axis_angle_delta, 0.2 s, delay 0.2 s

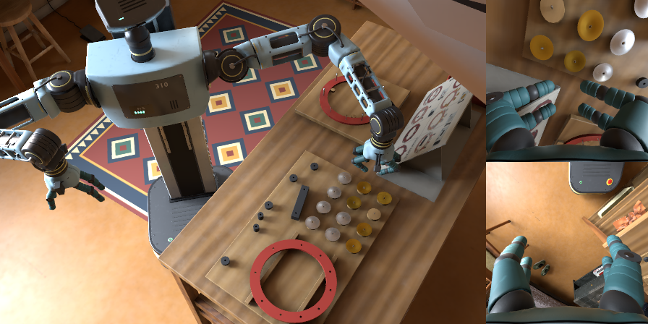R 356 -240 216, 0 0 -100, 0 100 0, 112, tips 19 -66 131, 19 66 131, -19 66 131, -19 -66 131. L 346 611 86, 0 0 -100, -40 -92 0, 30, tips 19 23 109, 19 -23 109, -19 -23 109, -19 23 109. Base. Camera 1079 186 1248, -58 3 -81, 15 99 -7

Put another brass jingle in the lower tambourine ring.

right position: 0.0 0.1 0.0; rotation: -0.32 0.95 -0.03 0.1; thumb: 0.0 0.0 0.0; ring: 0.0 0.0 0.0
left position: 6.9 2.2 -5.1; rotation: -0.02 -0.01 1.00 1.2; gripper: 3.1; thumb: 0.0 0.0 0.0; index: 0.0 0.1 0.0; middle: 0.0 0.0 0.0; ring: 0.0 -0.1 0.0
base: 0.0 0.0 0.0
